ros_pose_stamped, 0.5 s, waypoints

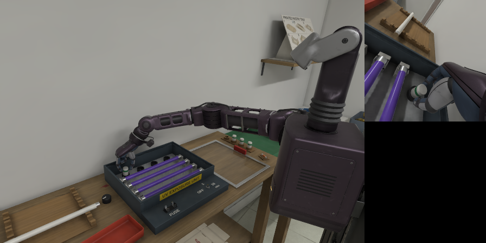R 665 -78 48, -1 0 -100, 71 71 -1, 15, tips 14 19 104, 14 56 106, 5 38 52, -9 36 47, -18 35 43. Base. Camera 149 582 591, 36 -85 -38, -91 -40 4
pose: {position: {x: 0.6646, y: -0.0782, z: 0.0484}, orientation: {x: -0.382, y: -0.924, z: 0.001, w: 0.007}}
gripper: {position: 0.0154}
thumb: {thumb_x: 0.0140, thumb_y: 0.0192, thumb_z: 0.1043}
index: {index_x: 0.0141, index_y: 0.0561, index_z: 0.1056}
middle: {middle_x: 0.0053, middle_y: 0.0383, middle_z: 0.0524}
ring: {ring_x: -0.0087, ring_y: 0.0363, ring_z: 0.0470}
little: {little_x: -0.0184, little_y: 0.0347, little_z: 0.0430}
base: {forward: 0.0000, left: 0.0000, turn_left: 0.000}

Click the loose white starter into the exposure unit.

pose: {position: {x: 0.6642, y: -0.0782, z: 0.0592}, orientation: {x: -0.382, y: -0.924, z: 0.001, w: 0.007}}
gripper: {position: 0.0164}
thumb: {thumb_x: 0.0130, thumb_y: 0.0192, thumb_z: 0.1043}
index: {index_x: 0.0139, index_y: 0.0588, index_z: 0.1055}
middle: {middle_x: 0.0053, middle_y: 0.0371, middle_z: 0.0614}
ring: {ring_x: -0.0086, ring_y: 0.0347, ring_z: 0.0511}
little: {little_x: -0.0174, little_y: 0.0322, little_z: 0.0475}
base: {forward: 0.0000, left: -0.0001, turn_left: 0.000}
